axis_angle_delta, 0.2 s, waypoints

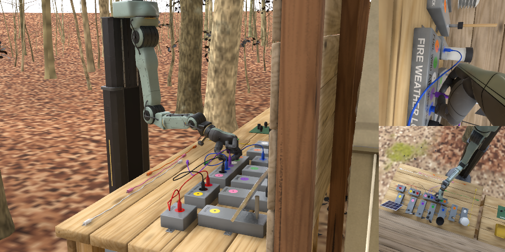R 695 -44 71, 64 -51 -58, 65 76 5, 1, tips 22 40 129, 25 67 131, 8 54 76, -13 51 67. Base. Camera 1784 -1373 625, -69 69 -23, 71 71 -2

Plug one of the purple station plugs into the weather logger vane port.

position: 0.1 0.0 -0.4; rotation: 1.00 0.08 -0.05 8.9; gripper: 0.0; thumb: 0.3 1.7 -0.8; index: 0.4 -1.4 -1.0; middle: 0.0 -0.1 0.1; ring: 0.0 0.0 0.1
base: 0.0 0.0 0.0
